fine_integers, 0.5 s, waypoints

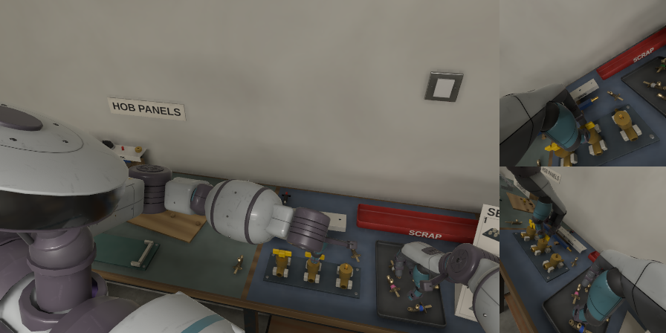R 689 -323 98, 3 12 -99, 70 70 11, 28, tips 21 24 153, 22 91 155, 9 54 93. L 650 -86 97, 5 2 -100, -91 -42 -5, 0, tips 22 -44 153, 25 -72 155, 9 -56 78. Base. Camera -62 -386 954, 66 47 -59, 56 -83 -3
68873,-32302,9753,-11839,-28825,-1917,2803,2108,2449,15344,2173,9146,15464,878,5440,9275,64990,-8599,9659,-26095,16764,-499,0,2241,-4358,15252,2473,-7183,15475,890,-5554,7830,0,0,0

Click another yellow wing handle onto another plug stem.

68879,-32305,9737,-11840,-28824,-1918,2745,2120,2534,15296,2157,9078,15458,875,5456,9283,64954,-8555,8310,-26101,16756,-488,0,2526,-6041,14666,2699,-5534,14831,890,-5555,7819,2,0,1
